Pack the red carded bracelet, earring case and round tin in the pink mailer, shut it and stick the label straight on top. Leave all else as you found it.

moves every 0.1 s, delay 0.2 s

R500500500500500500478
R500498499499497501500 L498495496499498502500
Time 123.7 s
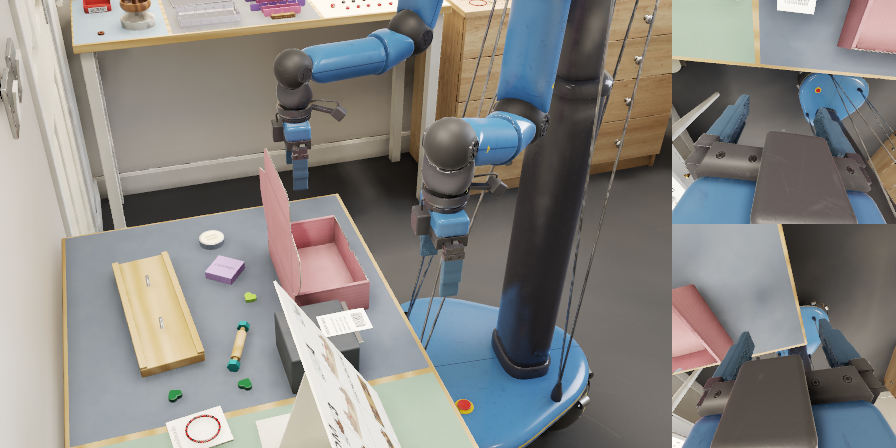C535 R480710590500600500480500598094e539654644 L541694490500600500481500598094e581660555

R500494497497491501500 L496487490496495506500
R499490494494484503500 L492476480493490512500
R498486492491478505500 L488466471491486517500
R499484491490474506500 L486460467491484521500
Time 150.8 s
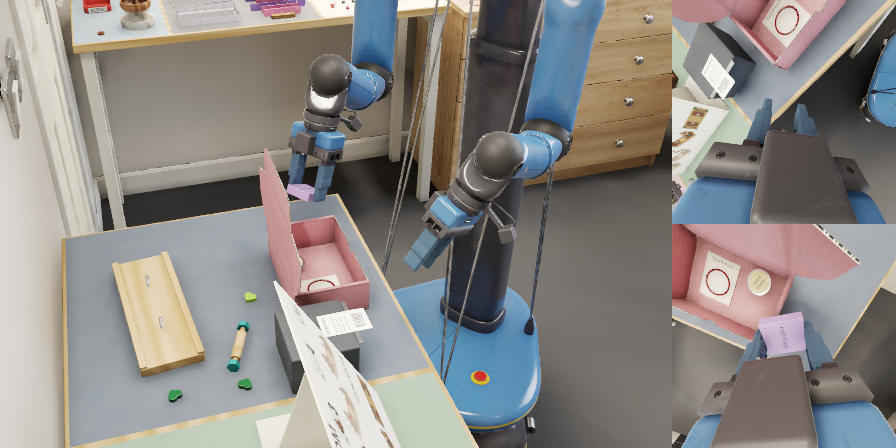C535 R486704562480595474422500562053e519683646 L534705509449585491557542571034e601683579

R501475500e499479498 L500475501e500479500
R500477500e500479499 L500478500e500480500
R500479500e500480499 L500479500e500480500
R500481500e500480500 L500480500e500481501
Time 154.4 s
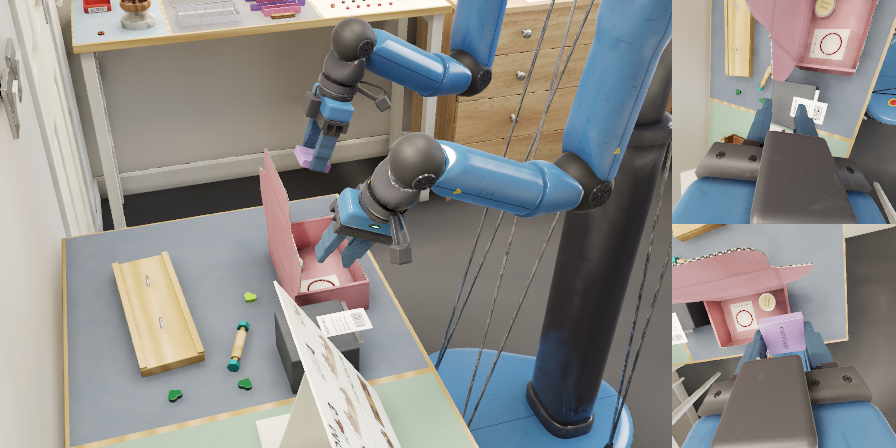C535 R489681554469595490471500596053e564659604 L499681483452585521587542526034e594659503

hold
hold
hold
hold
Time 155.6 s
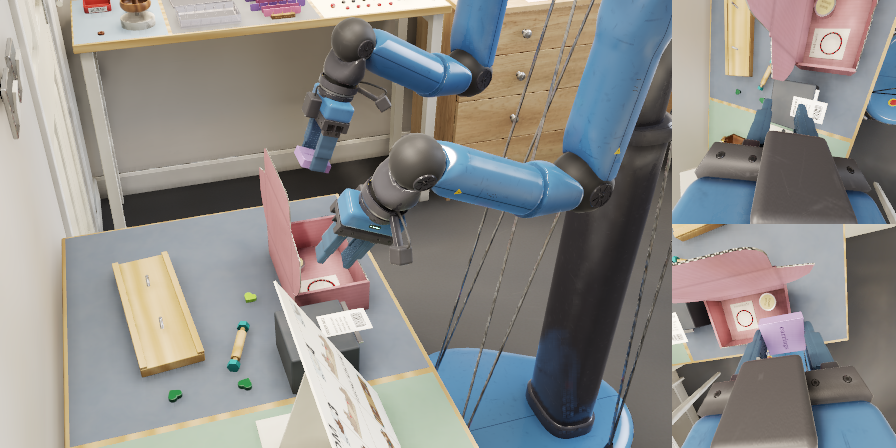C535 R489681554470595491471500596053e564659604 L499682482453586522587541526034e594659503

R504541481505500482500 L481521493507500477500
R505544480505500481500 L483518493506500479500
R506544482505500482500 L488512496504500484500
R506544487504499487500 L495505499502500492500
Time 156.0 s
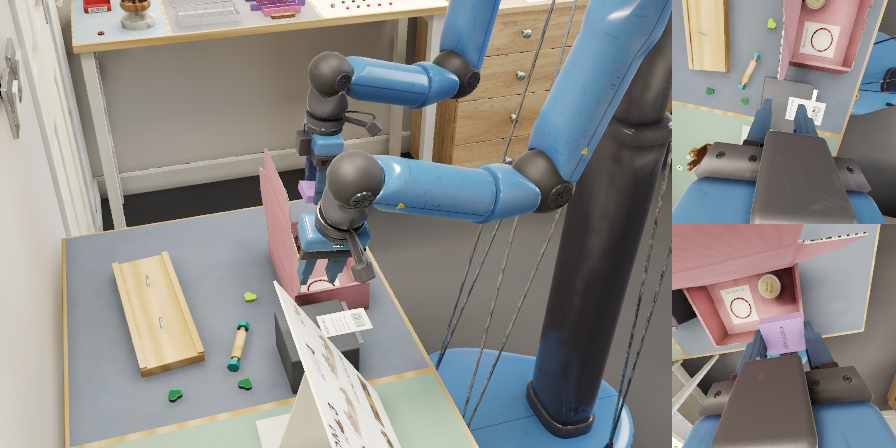C535 R491695548489599497471500596053e557658598 L493689481476593529595515529034e577655495

R505545493502500493500
R504543498500500497500
R501539500
R497529500
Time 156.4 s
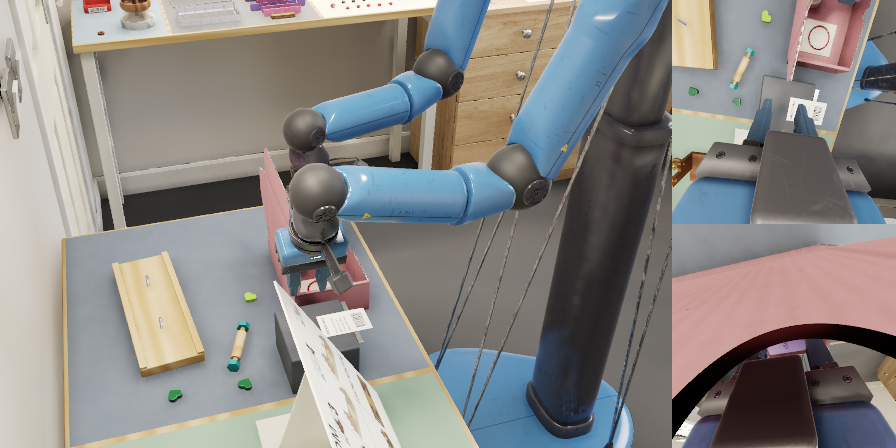C535 R493718542510599504471500596053e549654591 L489692480490594533596500529034e567650492

R495517499500500501510
R496507499500500501509
hold
hold
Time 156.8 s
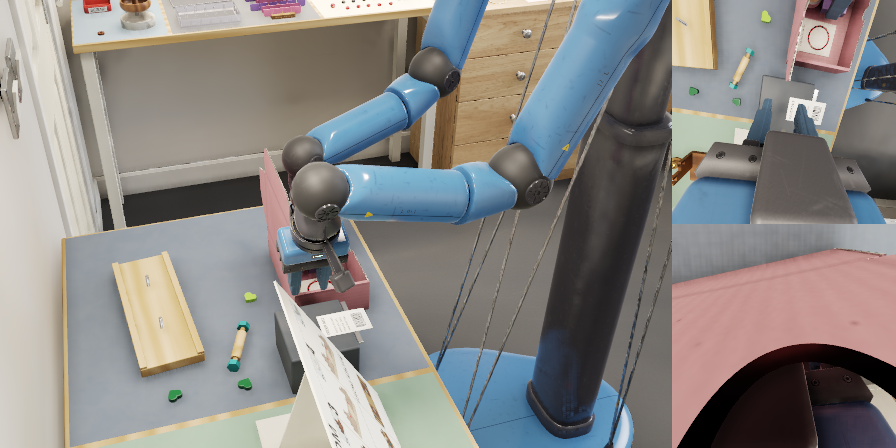C535 R492729541510599503471500596053e547653589 L489692480490594533596500529034e568651492

hold
hold
R500498500
R501488500
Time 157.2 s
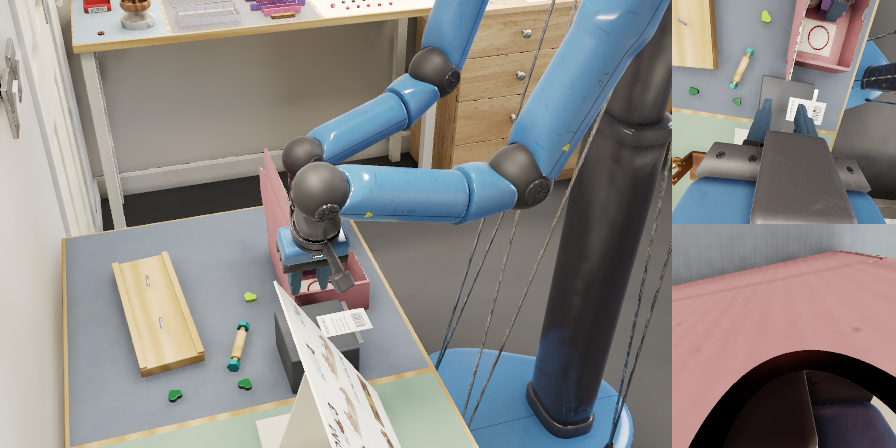C535 R492729541510599503471500596062e546653589 L490692480490594533596500529034e568651492

R501476500
R502463501
R501454504499498500472
R494460517497488501500
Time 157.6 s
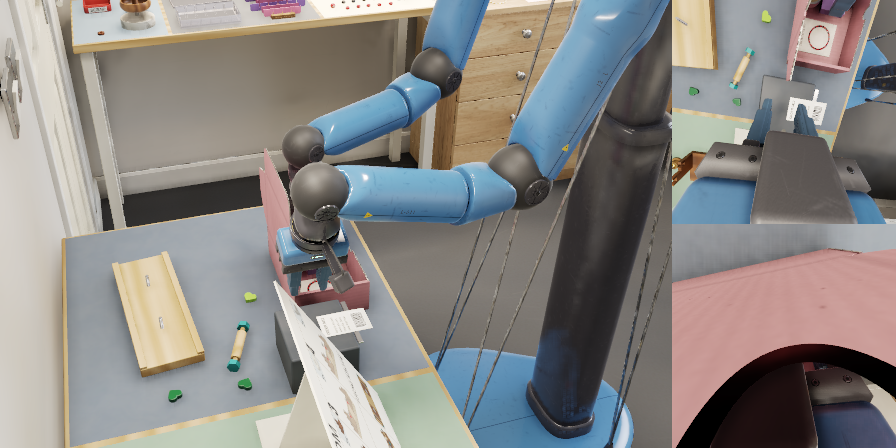C535 R492721541510599503471500596062e548654590 L489692480490594533596500529034e568651492

R485470530494477503500
R478479535492472504500
R474484536491470504500
R472486533491469505500
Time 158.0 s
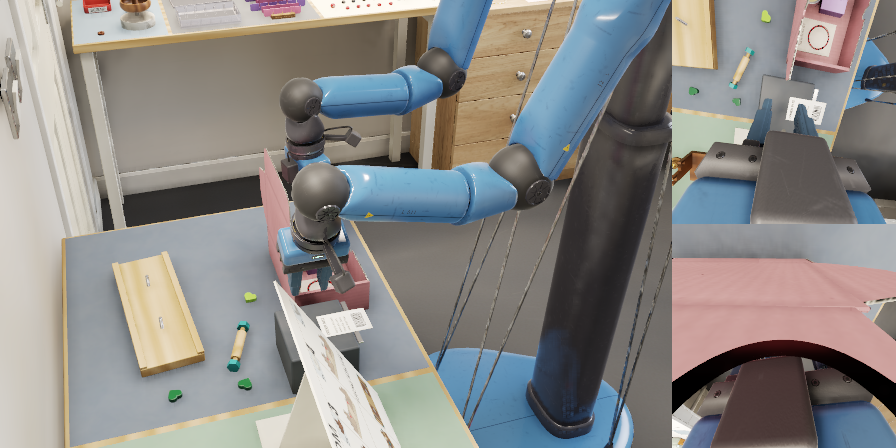C535 R488705550506600498449505586054e550656595 L490692479490594533596500529034e568651492

R472487529491469505500
R472487524492469505500
R473488519492469505500
R476490514491469505500
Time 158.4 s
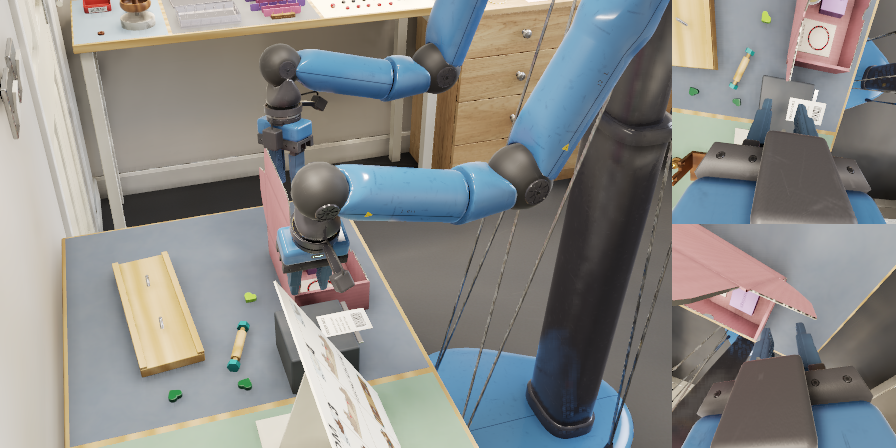C535 R476699564503599485415511551034e548656601 L489692480490594533596500529034e568651492

R479491510491469506500
R482491506491469506500
R486492503492470505500
R490494501494476504500
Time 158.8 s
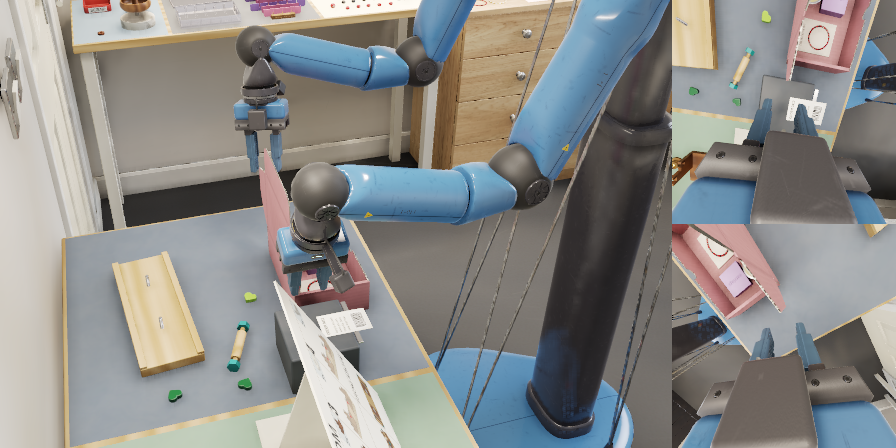C535 R467695570505597475401508510034e540653603 L489692480490594533596500529034e568651492

R494496500496483503500
R498497500497491502500
R500499501499497501500
hold
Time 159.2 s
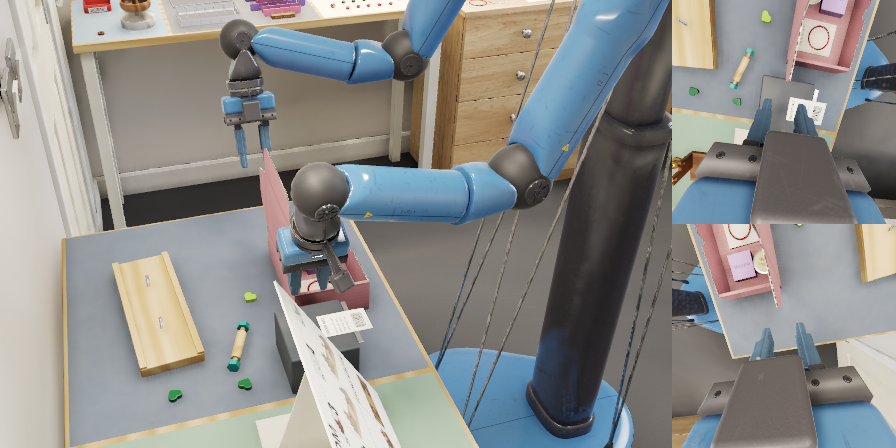C535 R461692570510594467404500471034e533651604 L489692480490594533596500529034e568651492

hold
R502499493 L498499507
R505499485 L495500515
R507500479 L493500521
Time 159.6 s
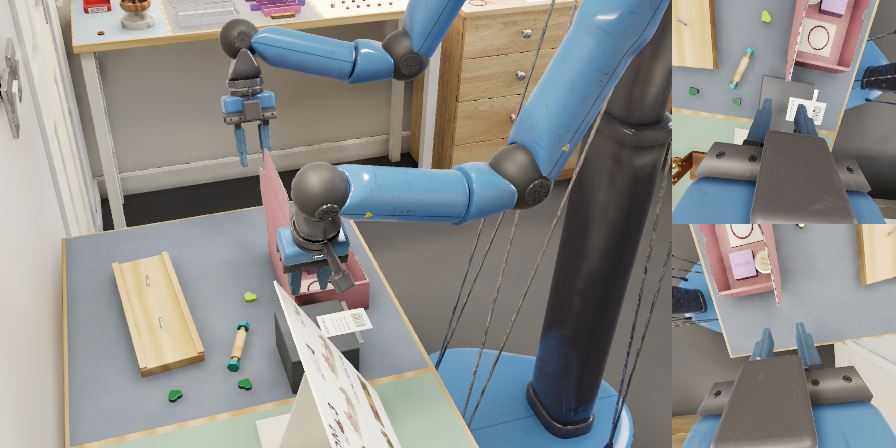C535 R462692570510594467404500470034e533650604 L489692480490594533596500529034e568651492

R508500477 L493500524
R507500479 L494499522
R505500483500501500466 L495499517500500500466
R503499491 L497500510
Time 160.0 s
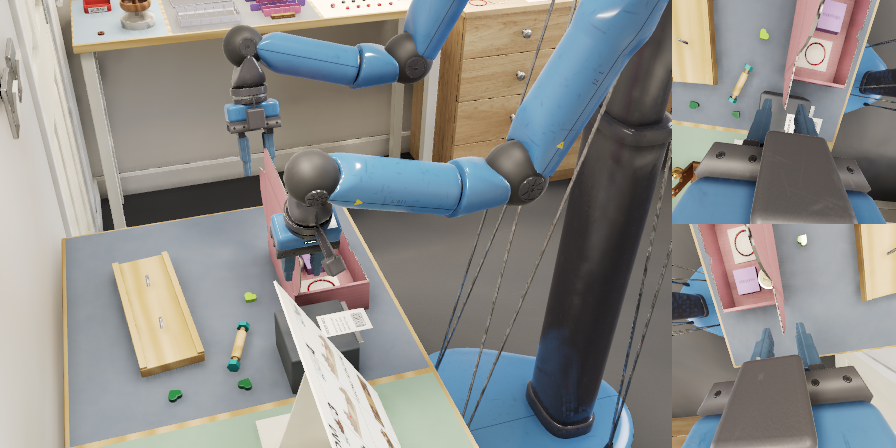C535 R465692561510594467404500470034e535651601 L486692489490594533596500529034e567651495

hold
R500500500
hold
hold
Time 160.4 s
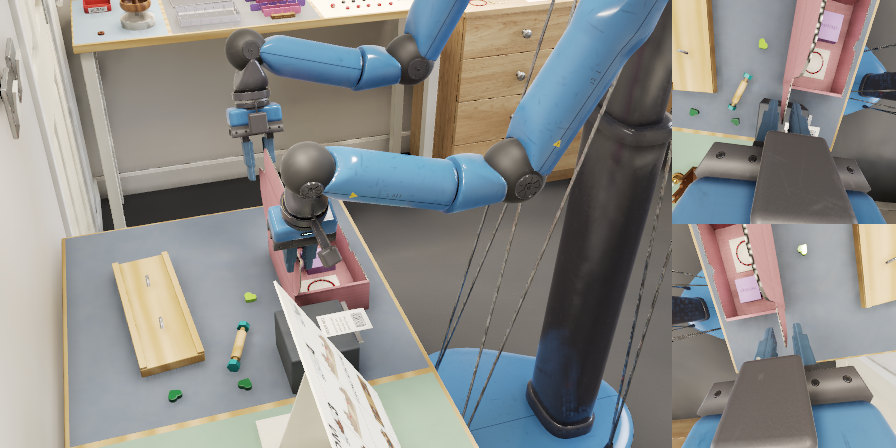C535 R466692558510594467404500471019e535651600 L485692493490594533596500529012e566651496

R501499500500501500500 L501499500500499500500
R503499501500507500500 L503499501500492500500
R506500501500515500500 L505500502500484500500
R508500501500523500500 L507500503500478500500
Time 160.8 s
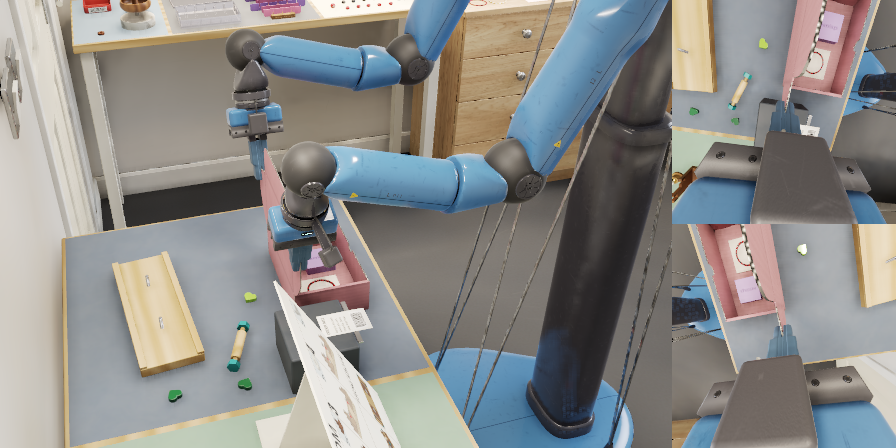C535 R466692558509594467404500473001e535651600 L485692493489594532595500531001e567651497

R510500500500527500500 L508499505500473500500
R511500499500530500500 L509500507500470500500
R510500498500531500500 L508500508500469500500
R510500497500531500500 L506500508500469500500
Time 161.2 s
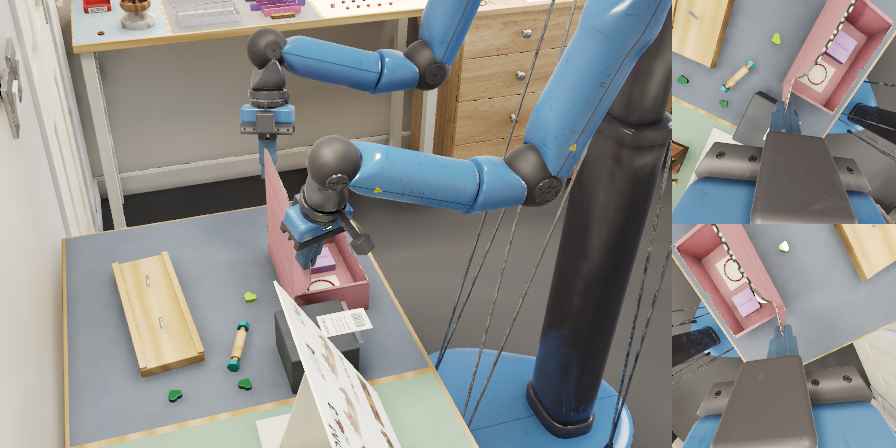C535 R469692558497594466400500509001e544655602 L488692495478594526577500563001e575655499

R509501496500531500500 L505501509500469500500
R509501495500531500500 L504501510500468500500
R508501494500531500500 L503501510500468499500
R507501492500532499500 L502501510501469499500
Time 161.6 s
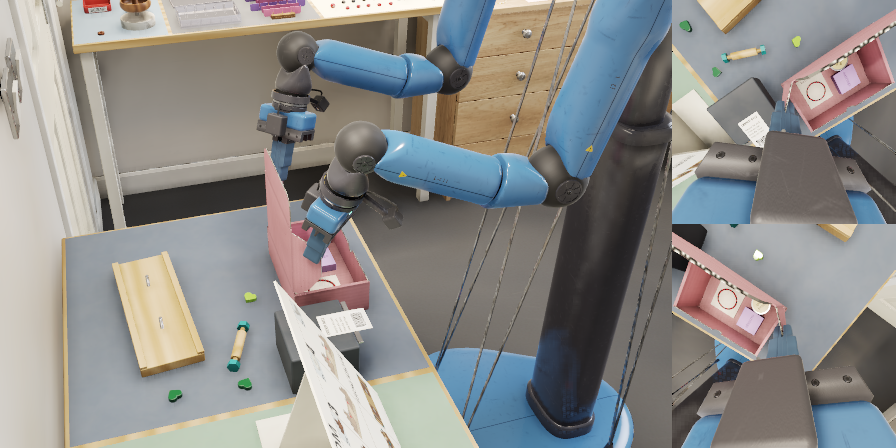C535 R473692557483594470413500550001e555658603 L491692498469594515544501590001e585658504

R506501492500531499500 L501501510501470500500
R506502493499528501500 L501502510500472501500
R507503494498524503500 L502503509500475504500
R510505497496519508500 L507505509499481508500
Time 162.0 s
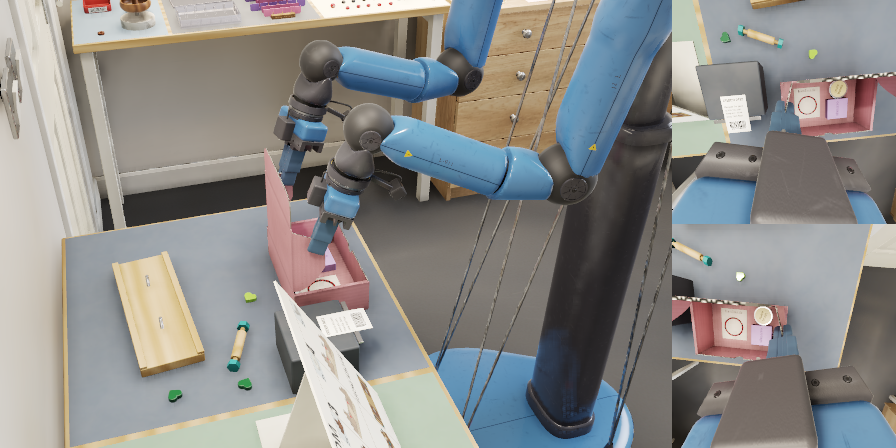C535 R477692553469594483452500587001e560659603 L492692503465594496491501600001e589659507

R514509500495513512500 L511509508497488513500
R517513503494506517500 L516513507496494518500
R518517505493502520500 L518517506495498520500
R517519506493500522500 L517520504493500522500
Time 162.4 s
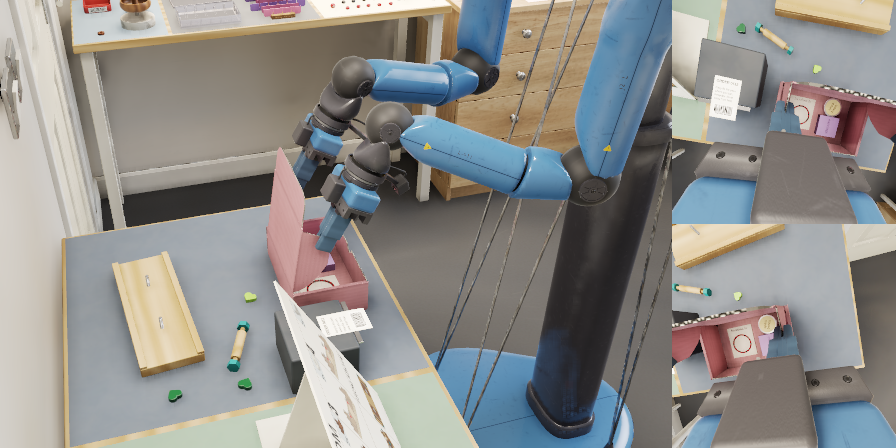C535 R480694552454588488475500597001e569660608 L494694506455588484467500594001e599660508

R515520506494500523500 L515520503492500523500
R511520505494500521500 L512520502493500521500
R508519504494500518500 L509519502494500518500
R507517503495500516500 L508517501495500516500
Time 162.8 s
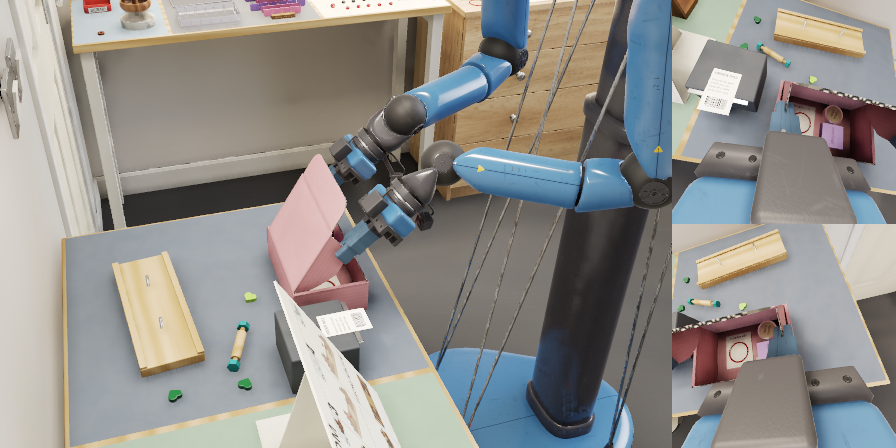C535 R488702554423560479476502597001e585658624 L502701508424560474466498594001e621658504

R506516503496500514500 L506516501496500514500
R504512502497500511500 L504512501497500511500
R503508501497500507500 L503508501498500507500
R501504500498500503500 L501504500499500503500
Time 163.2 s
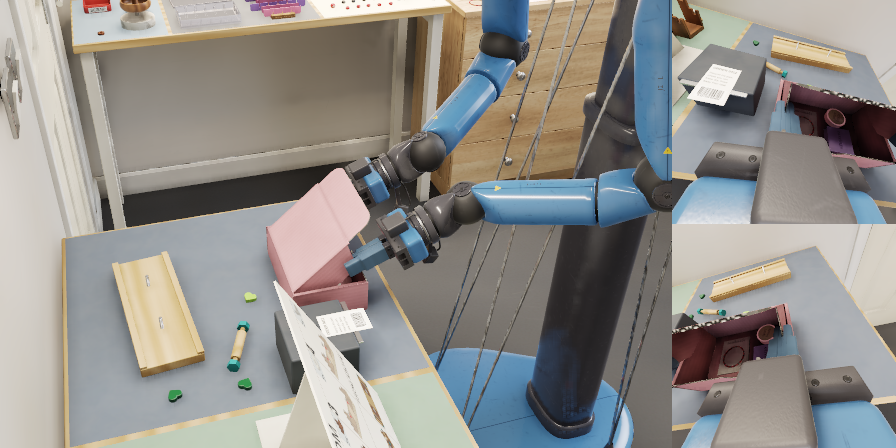C535 R491707555411539475474504597001e587657630 L505707509412538471468496595001e626657500

hold
hold
R500501500500500500521
hold
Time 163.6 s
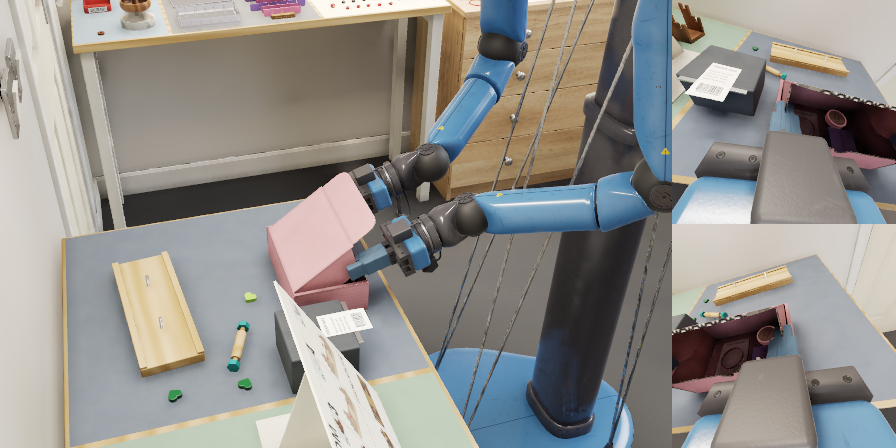C535 R491709555409531474474504596001e586657630 L505709509409531471468496595001e625657499

hold
hold
R500500500
L500501500
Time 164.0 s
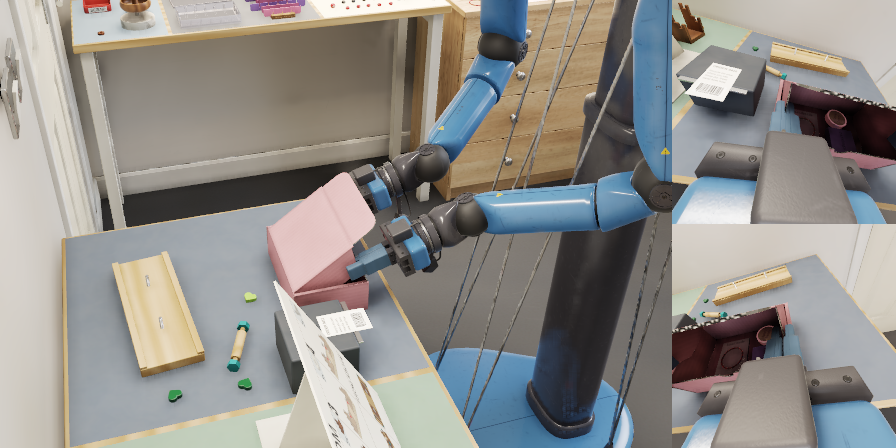C535 R491709555409531474474504596006e586657630 L505709509409531471468496595001e625657499

hold
R507497503
R515493507
R517492519504498498500
